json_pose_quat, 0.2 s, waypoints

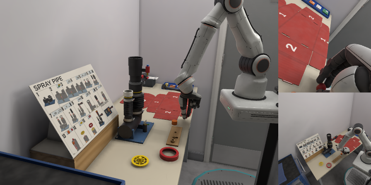R 391 -11 55, -3 -6 -100, -36 -93 7, 12, tips 21 49 176, 34 82 178, 8 84 178, -14 60 80, -31 59 72. Base. Camera 526 1194 586, 11 -94 -32, -99 -12 1
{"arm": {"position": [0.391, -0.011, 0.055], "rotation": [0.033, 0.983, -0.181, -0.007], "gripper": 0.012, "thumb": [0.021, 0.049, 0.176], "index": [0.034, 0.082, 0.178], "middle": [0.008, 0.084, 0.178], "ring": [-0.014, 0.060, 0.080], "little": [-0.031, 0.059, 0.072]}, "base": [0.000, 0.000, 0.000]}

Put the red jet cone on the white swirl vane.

{"arm": {"position": [0.392, -0.011, 0.057], "gripper": 0.000, "thumb": [0.022, 0.060, 0.174], "index": [0.032, 0.076, 0.176], "middle": [0.008, 0.078, 0.176], "ring": [-0.015, 0.060, 0.080], "little": [-0.030, 0.059, 0.072]}}
